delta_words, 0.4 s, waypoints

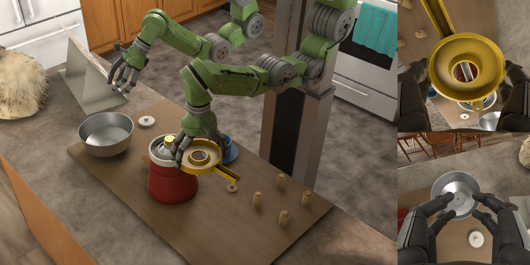R -294 808 1274, -56 77 -30, -47 0 88, 30, tips 19 -23 147, 18 22 147, -18 23 147, -18 -23 147. L -8 809 915, 0 100 0, -92 0 -39, 123, tips 19 73 145, 18 -66 148, -18 -66 148, -18 72 146. Base. Camera 1057, -1 63 78, 100 1 0

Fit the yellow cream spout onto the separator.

R right 0t500499500i500500500m500500500r500500500 L left 36 up 14 away 40 ccw 31 close 15t500495502i500517503m500515503r500478505 B500500500
